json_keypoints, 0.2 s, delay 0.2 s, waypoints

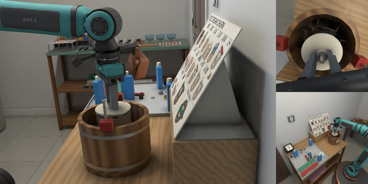R 545 91 984, 0 0 -100, -71 71 0, 28. Camera 930 -628 1284, -37 87 -32, 93 37 -7
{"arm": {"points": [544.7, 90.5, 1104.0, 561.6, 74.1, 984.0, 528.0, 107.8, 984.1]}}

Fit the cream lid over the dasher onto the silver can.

{"arm": {"points": [544.9, 91.4, 1092.6, 551.7, 84.2, 972.6, 537.5, 98.4, 972.6]}}
